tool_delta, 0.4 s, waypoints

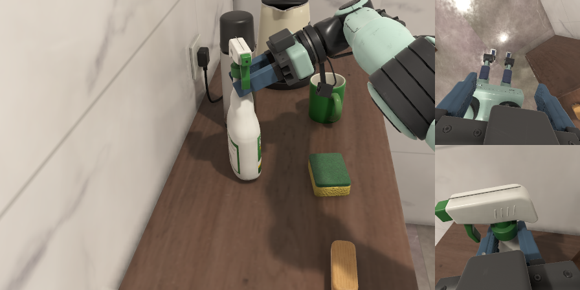R 16 362 690, -92 38 -13, -14 0 99, 33. L 185 308 -35, 0 100 0, -56 0 83, 94. Camera 564, -4 58 81, 100 7 0

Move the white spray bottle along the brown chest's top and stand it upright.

R489502502500500500467 L500499500
